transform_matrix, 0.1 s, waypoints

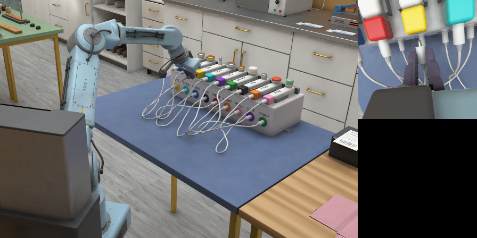R 691 -171 138, 45 -28 -85, -54 -84 -1, 12. Camera -834 -489 706, 88 20 -44, 24 -97 2
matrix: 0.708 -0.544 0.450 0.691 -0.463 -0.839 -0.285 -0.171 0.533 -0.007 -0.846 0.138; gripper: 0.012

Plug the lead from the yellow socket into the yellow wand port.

matrix: 0.715 -0.535 0.450 0.702 -0.455 -0.845 -0.281 -0.178 0.530 -0.004 -0.848 0.138; gripper: 0.000
